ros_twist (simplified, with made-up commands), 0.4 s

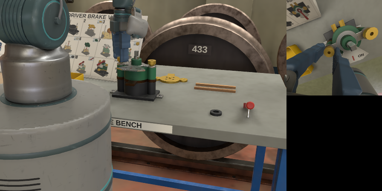R 464 -158 989, -1 0 -100, -82 -57 1, 28. Camera -670 -273 1251, 94 3 -33, 4 -100 1

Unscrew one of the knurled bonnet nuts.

twist: {linear: {x: 0.005, y: -0.007, z: 0.000}, angular: {x: -0.01, y: 0.01, z: 0.67}}
gripper: {position: 0.043}
